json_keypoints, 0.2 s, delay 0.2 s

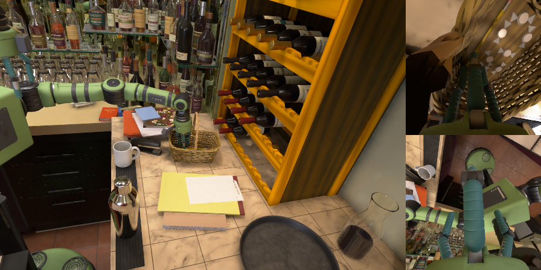R 286 0 434, 0 0 -100, 0 -100 0, 102. L 607 478 39, 8 8 -99, 99 -16 7, 28. Camera 890 -452 747, -17 82 -55, 95 28 11
{"right": {"points": [286.2, -0.4, 553.8, 286.4, 60.8, 433.9, 286.1, -61.1, 433.7]}, "left": {"points": [597.6, 468.3, 158.0, 631.1, 474.7, 40.5, 583.8, 482.2, 37.2]}}

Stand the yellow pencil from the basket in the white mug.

{"right": {"points": [286.5, -0.5, 553.8, 286.7, 60.7, 433.9, 286.4, -61.3, 433.7]}, "left": {"points": [598.2, 472.7, 157.0, 630.8, 480.3, 39.3, 583.3, 486.6, 36.4]}}
